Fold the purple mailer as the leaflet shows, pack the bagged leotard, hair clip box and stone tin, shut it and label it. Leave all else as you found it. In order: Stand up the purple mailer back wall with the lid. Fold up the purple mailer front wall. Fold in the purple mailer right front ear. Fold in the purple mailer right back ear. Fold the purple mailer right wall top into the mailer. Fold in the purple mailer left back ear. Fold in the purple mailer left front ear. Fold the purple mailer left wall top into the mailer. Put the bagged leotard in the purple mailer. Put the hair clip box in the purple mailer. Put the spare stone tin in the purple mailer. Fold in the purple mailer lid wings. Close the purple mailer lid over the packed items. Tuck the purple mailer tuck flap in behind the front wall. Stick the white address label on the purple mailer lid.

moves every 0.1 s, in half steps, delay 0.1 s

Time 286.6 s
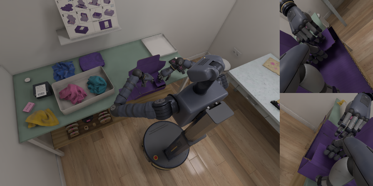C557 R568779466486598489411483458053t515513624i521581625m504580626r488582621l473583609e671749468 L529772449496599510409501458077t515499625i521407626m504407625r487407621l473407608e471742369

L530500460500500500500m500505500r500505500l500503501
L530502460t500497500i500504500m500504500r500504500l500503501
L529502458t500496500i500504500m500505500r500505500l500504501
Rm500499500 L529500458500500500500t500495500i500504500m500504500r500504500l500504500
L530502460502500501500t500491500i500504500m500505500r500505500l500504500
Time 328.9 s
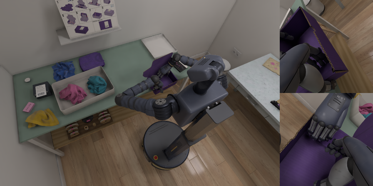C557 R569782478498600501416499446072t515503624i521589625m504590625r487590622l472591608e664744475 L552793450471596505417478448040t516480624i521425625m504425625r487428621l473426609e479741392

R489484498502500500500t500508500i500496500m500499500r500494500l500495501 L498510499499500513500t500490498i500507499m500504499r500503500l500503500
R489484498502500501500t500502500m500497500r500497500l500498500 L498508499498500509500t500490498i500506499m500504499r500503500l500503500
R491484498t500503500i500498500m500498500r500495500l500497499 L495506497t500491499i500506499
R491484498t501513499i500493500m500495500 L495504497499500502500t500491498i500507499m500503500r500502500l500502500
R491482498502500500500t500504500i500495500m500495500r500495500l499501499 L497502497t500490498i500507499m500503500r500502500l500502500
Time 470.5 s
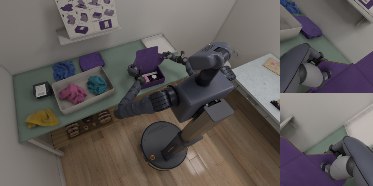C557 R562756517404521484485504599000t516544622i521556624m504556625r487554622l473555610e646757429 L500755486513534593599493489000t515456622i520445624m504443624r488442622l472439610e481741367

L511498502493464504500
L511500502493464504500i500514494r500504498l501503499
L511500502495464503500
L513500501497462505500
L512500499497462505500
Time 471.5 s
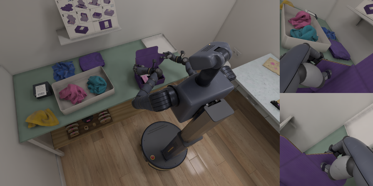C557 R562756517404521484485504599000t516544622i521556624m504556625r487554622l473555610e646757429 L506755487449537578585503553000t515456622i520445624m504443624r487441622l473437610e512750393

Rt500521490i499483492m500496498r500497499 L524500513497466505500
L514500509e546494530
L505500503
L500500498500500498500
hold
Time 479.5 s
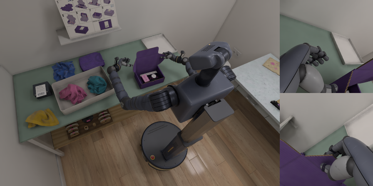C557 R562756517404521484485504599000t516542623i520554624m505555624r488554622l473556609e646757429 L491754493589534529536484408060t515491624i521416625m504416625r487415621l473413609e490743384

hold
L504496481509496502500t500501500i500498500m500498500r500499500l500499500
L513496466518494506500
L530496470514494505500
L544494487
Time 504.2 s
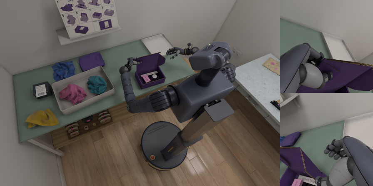C557 R576752521418542461460507591059t515510624i521584625m504584625r487584622l472587609e679725458 L513753497588534534539492408003t515461623i521444625m504444624r488443621l473443609e500750381

R442516499489502515500l500501500
R463506484493502506500
hold
hold
R498500500
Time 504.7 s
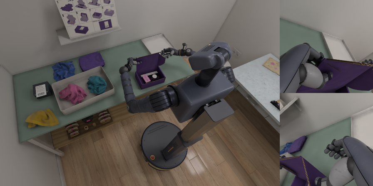C557 R568753520415534459460510591061t515509624i521585625m504585625r487585622l472588609e672730459 L513753497588534534539492408003t515461623i521444625m504444624r488443621l473443609e500750381

hold
Re492514492
R502498500e483530481
Re473540473
Re467542473
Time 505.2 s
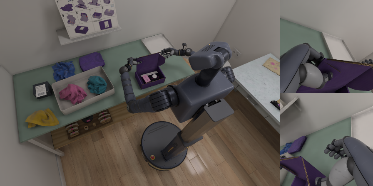C557 R568753521415534459460510591061t515509624i521585625m504585625r487585622l472588609e669735456 L513753497588534534539492408003t515461623i521444625m504444624r488443621l473443609e500750381

Re463542472 Lt505475488i499515493r500503499l500501500
Re459542473
Re452538472
Re447536474
Re443532474
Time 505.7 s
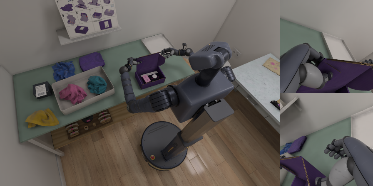C557 R568753521415534460460510591061t515509624i521585625m504585625r487585622l472588609e657746448 L513753497588534534539492408003t515461623i519444625m504443624r488443621l473443609e500750381

Re450526479
hold
R500500500
hold
hold
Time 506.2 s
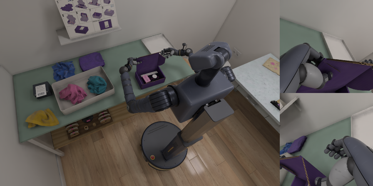C557 R568753521415534459460510591061t515509624i521585625m504585625r487585622l472588609e650749446 L513753497588534534539492408003t515461623i519444625m504443624r488443621l473443609e500750381

hold
R487498480500502502500
R475496465
R463498464
R456498471t501501500r500498500l500498500
R463500482t501506500i500497500m500499500 Li501514494l500501500
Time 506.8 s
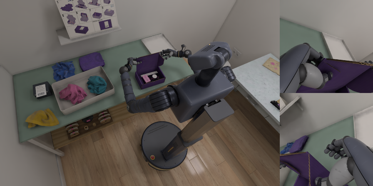C557 R562753514415534460461509592061t514508624i521585625m504585625r487585622l472587609e649752442 L513753497588534534539492408003t515461623i519444625m504443624r488443621l472443609e500750381

R477500489t501512500i500494500m500497500r500496500l500496500
R486500491t502521498i500489500m501494500
R488500493t502523496i500488499m501492499r500496500l500496500 Lt504475489i499516494l500501500
R490500492502502500500t502522495i500488498m500491499
R488498493t500492501i500501500m500497500r500496500l500496500
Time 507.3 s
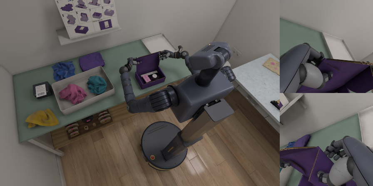C557 R556753512415534460461509592031t515529622i521574625m504578625r487580622l472582609e647753441 L513753497588534534539492408003t515461623i521444625m504444624r488443621l472444609e500750381

R488498493500500500500t500491503i500500501m500502501r500492500l500492500
R488500495t500495502i500499500m500502500 Li499515493m500508496l501502499
R491500496t501506499i500494499m500499500r500497499l500498500
R491500496t501512498i500493499m500496500r500498499l500498500
R491500496t501509499i500495500m500497500r500497500l500498500
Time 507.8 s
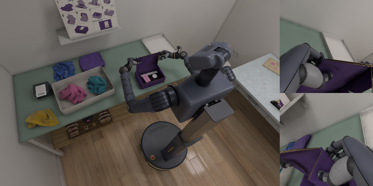C557 R554753511415534461461509592033t515526623i521572625m504576625r487573622l472574609e645753440 L513753497588534534539492408003t515462623i521444625m504444624r488443621l473444609e500750381

R491500496t501508498i500494499m500497499r500496500l500496500
R493500496t501508498i500491498m500497499r500498500l500496500
Rt501509498m500497500r500497499
Ri500493499
Rt501503500i500496500r500499500l500499500
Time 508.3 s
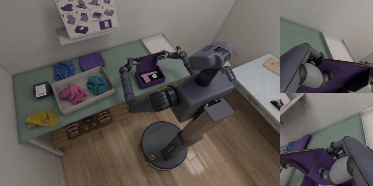C557 R553753510415534461462509592021t515533623i521568624m504571624r487569621l472569609e645753440 L513753497588534534539492408003t515462623i521444625m504444624r488443621l473444609e500750381

Rt500500501i500497500l500498500
Rt500499500
R500500492505500503500t500498500i500498500l500498500 L503498495502498501500
R506502480516500507500t500497500m500501500 L508500482516498507500
R511504469527500510500t500497501i500499500 L514500470527500510500
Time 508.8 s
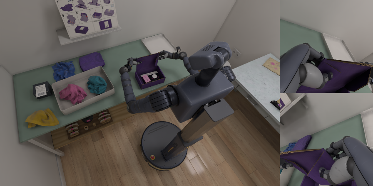C557 R553753509414534463462504592023t515531623i521568625m504570625r487569621l472567609e646754438 L513753495587534536539497408003t515462623i521444625m504444624r488443621l473444609e501751379

R514506464532500513500 L516502465530500514500
R512508464532500515500 L517504467532500513500t504474488l500501500
R511510467532500513500i500499500 L515506470532500513500
R511514469532498513500t501499500 L515510470532500513500
R513516468532498513500e504510456 L515512468532500513500e533516466
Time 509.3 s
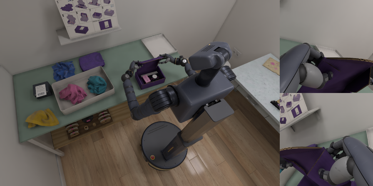C557 R556755501410533472463472588027t515528624i521569626m504571625r487569621l472567609e648759424 L517754487583532546537529412002t516461623i521443625m504444624r488444621l473445609e510757369

R511518469532500513500e509508461 L515514468532500513500e525512467
R511520469532500513500m500501501e506506464 L515518470532500513500e524510470
R510524471532500513500e498506466 L516520472532498513500e525508476
R510526473532500513500e493506469 L514524472532500513500e526508481
R509528475532500513500e490506474 L512526474532500513500e524506490
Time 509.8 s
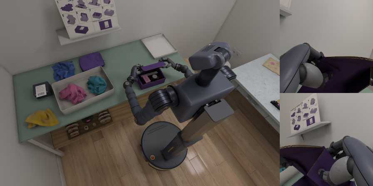C557 R560760492406528483469440574028t516528624i521570626m504572626r487569621l472567609e648760415 L520758478579526555531560427002t516461623i521443625m504444624r488444621l473445609e516759362

R509530477532500513500e488504482 L513528476532500513500e521504493
R508532480532500513500e487502489 L511530479530500514500e516504498
R508532480532500513500e488502495 L512532481529500512500e513502503
R507528484527500510500t499500500e492502500 L509528486527498510500e507502504
R503516493514500507500e495500503 L504518493t502475489i498517493m501509496r500503498l501501500
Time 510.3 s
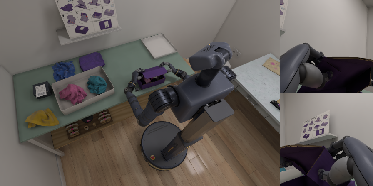C557 R562766488403522489476421556029t515527624i521570626m504572626r487569621l472567609e646761412 L522764473576519562525580445002t516461623i521443625m504444624r488444621l473444609e520760361

hold
hold
Li501515494
R500504500i500498500
R500506498i500499500
R515508503t500499500i500501500m500501500r500501500l500501500 Li500516493r500502499
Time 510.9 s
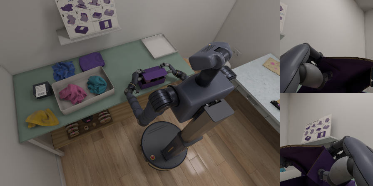C557 R562767487403520489477420555029t515527624i521571626m504572626r487569622l472567609e645761413 L522764473576519562524581446002t515461623i520443625m505443624r488444620l473444609e520760361

R553506514t500497500i500502500m500503500r500502500l500503500 L501504504500500500500
R580500524t500499500i500499500m500501500r500499500l500501500
R574492526t500499500i500499500m500501500r500501500l500502500
R555486522500500498500t500492500i500505499m500506500r500507500l500511500
R540484519497500497500t500488500i500509499m500508500r500510500l501512500
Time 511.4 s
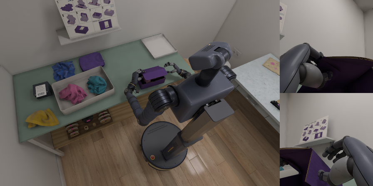C557 R576767492403521489477420555034t515525624i522573626m504575626r487572622l473569609e653759415 L523764473576518562524581446002t515460623i520443625m505443624r488443620l473444609e520760362

R530484515492502492500t500493500i499503499m500502499r500504500l500508500
R523484511482502484500t500493501i499504500m500503500r500505500l500506500e555486499
R516486508474502477500t500494500i500504500m500503500r500505500l500505500
R512486507473504473500l500505500
R510486508473504473500t500496500i500504500m500503500r500504500l500503500
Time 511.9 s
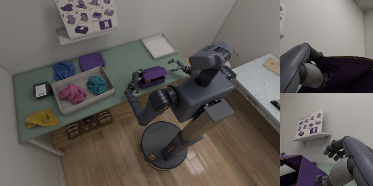C557 R584763495407535486466435568057t515511624i521583625m504583625r487583622l473585609e668755416 L523764473576518562524581447002t515460623i520443625m505443624r488443620l473444609e520760362

R510488506474504475500l500503500
R510488508474504475500t500497500i500503500m500503500r500503500
R510486508474504475500l500502500 Lt502476489i500517493l499501499
R512486509474504475500t500497500i500503500m500503500r500503500l500502499
R512488507472502476500i500502500e570414570
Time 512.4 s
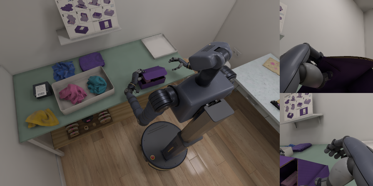C557 R587760497416550480457461581064t515507624i521586625m504586625r487587622l473589609e687741427 L523764473576518562524581447002t516460623i521443625m505443624r488443620l472444609e520760362

R501486506475502473500t500496500i500504500m500504500r500504500l500503499e558404581
R485480499482504469500e538406582 Lt501476489i498518492m500509495r501502499l501501500
R470472495488504468500t500496500i500504500m500505500r500504500l499507498e513430571
R461468493492504467500m500503500e486470555
R457468494494504465500t501495500i500504500m500504500r500504500l500505498e465502545
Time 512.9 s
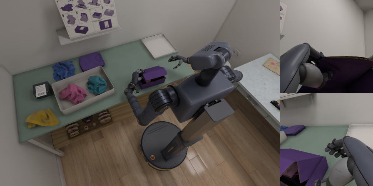C557 R584756496432567472452488587075t514502624i521592625m504592625r487592622l473593608e695722446 L523764473576518562524581446002t515460623i520443625m504443624r488443620l473444609e520760362

R455470494494504465500m500503500
R456468496493504463500t500495500i500505500m500505500r500505500l499505498
R455470494493504463500t500497500
R451472491494504465500t500496500i500504500m500504500r500505500l500503499
R432484483494502465500l500502499
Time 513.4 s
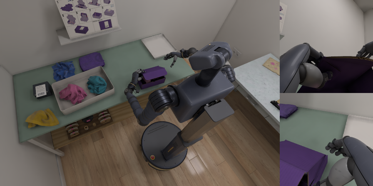C557 R573748494456585469455509589088t515495624i521598625m504598626r487598622l472599605e676725461 L523764473576518562524581446002t515460623i520443625m504443624r488443620l473444609e520760362

R412496476494498465500t500497500i500503500m500504500r500503500l500503499
R398506469492496467500
R394508468492496467500t500497500i500503500m500504500r501503500l500503498
R394508468492496467500m500502500l500502499
R394508468494496466500t500497499i500503499m500503500r500504500l500503499 Li500517493m501510495r500501500
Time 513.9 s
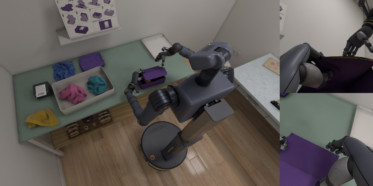C557 R549748487485592463459529587096t515491624i521603625m504603626r488603622l472602603e637724473 L523764473576518562524581446002t515460623i520443625m504443624r488443620l472444609e520760362

R393510464494496466500e355450512
R401514464493496471500t500498500m500502500e371442504
R437534459493498479500t500499500e415474489 Lt500476489i498518492r500502499
R475548455495498487500
R495534470
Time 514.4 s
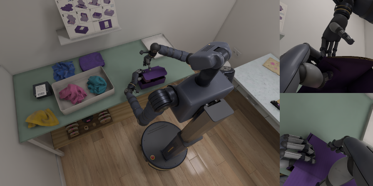C557 R527755475512589457467545583096t515488623i521606624m504606626r487607622l472603603e609717472 L522764473576518562524581446002t516460623i523443626m505443624r488443620l473444609e520760362

hold
hold
R500502500t500501500i500499500l500501500
R503512493t500503501i500498501m500499500r500498500 Lt500475488i497519491l501501500
R505524488t500512503i499493502m500495500r500495500l500498501
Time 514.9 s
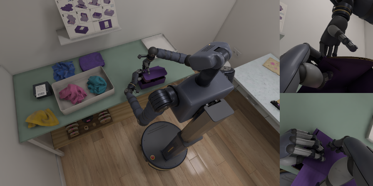C557 R527757473512589457466545583096t515489623i521604625m504606626r487606622l472603603e609718471 L523764473576518562524581446002t516460623i522443625m505443624r488443620l473444609e520760362

R508524492509500504500t500504501i500496501m500500499
R505518495520500508500t500509502i500495501m500499500r500495500l500497502
R503516495523500509500t500516502i500492502m500498501r500496500l500497502 Li499518492
R501514498521500509500t500509502i500496501m500498501
R502512501518500508500t500504500i500499500m500501500
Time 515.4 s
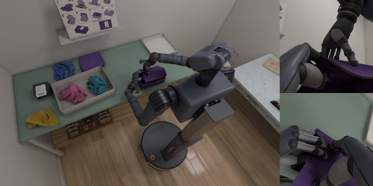C557 R528762471506595470464530588084t515500626i521596627m504602626r487598622l472599605e614722470 L523765473576519562524581446002t514461623i519444625m505443624r488443620l473444609e520760362

R501512504515500505500m500501500 Lt502474487i501516493
R499512504514500505500
R500510502514500505500
R500510502511500504500t500504501
R501510504511500504500
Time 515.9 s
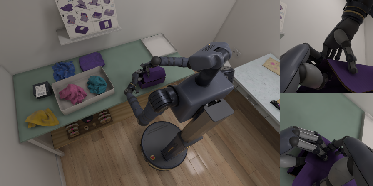C557 R527764472501598482463518591087t515497625i521596627m504603626r487598622l472599605e616723470 L523765473576519562524581446003t514462623i521445625m505444624r488443620l473444609e520760362

R501510506511500504500
R501510504509500504500 Lt504472487m500508495r500501500l500501499
R499508506507502503500
R499508506507502503500
R499508506
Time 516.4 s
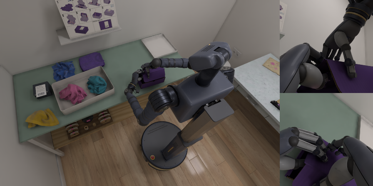C557 R527765474498599488463510592090t515495625i521596627m504603626r487598622l472599605e617724470 L523765473576519562524581446003t514462623i521445625m505444624r488443621l472443609e520760362

R499508506504500501500
R500506508
R500506508504500501500
hold
hold
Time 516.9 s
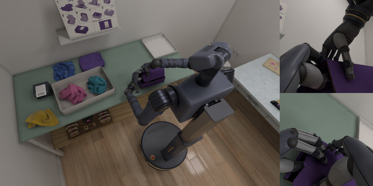C557 R526765475498599490462509592090t515494625i521596627m504603626r487598622l472599605e617724470 L522765473576519562524581446003t514462623i521445625m505444624r488443621l472443609e520760362

hold
hold
hold
Lt505472486r500502499l501501500
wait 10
Lt506472487
hold
hold
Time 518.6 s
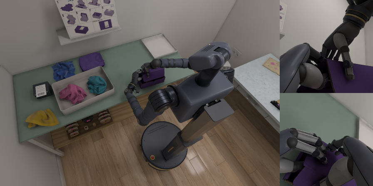C557 R526765475498599490462508592090t515494625i521596627m504603626r487598622l472599605e617724470 L522765473576519562524581446003t515462623i521445625m505444624r488443621l473443609e520760362

hold
hold
hold
hold
hold
hold
hold
hold
hold
hold
hold
Lt507471486
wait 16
R502498500514500505500
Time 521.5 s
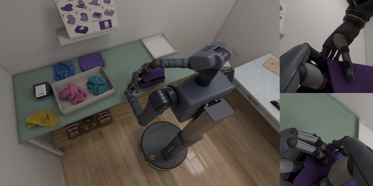C557 R526765475497600491462507592090t515494625i521596627m504603626r487598622l472599605e617724470 L522765473576519562524581446003t515462623i521445625m505444624r488443620l473443609e520760362

R503492497527500510500t500505501i500501500e511500504
R505492497534500513500t500502500i500503499m500499499r500502500l500501499
R504494499534500513500t500498500i500504499m500498499r500503500l500502499
R502498500532500513500i500504499r500503500
R500498502532500513500
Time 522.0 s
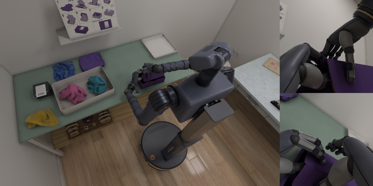C557 R526763475487598516463480591096t515489623i521601626m504601625r487601622l472601604e619726470 L522764473576519562524581446003t515462623i521444625m505444624r488443620l473444609e520760362

R501498504532500513500
R499498504529500512500t500505501e501502498 L501500498
R499500504520500508500t500506502
Rt500507502
R501502504t500508502
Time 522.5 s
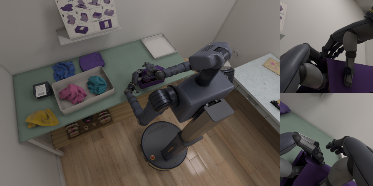C557 R526762476479592535465460585096t515489623i521601625m504601625r487601622l472601604e620726469 L522764473576519562524581446003t516462623i521444625m505444624r488443620l473444609e520760362

Rt500508502
hold
Rt500507502
hold
R502502501507502503500 L503504495502500501500
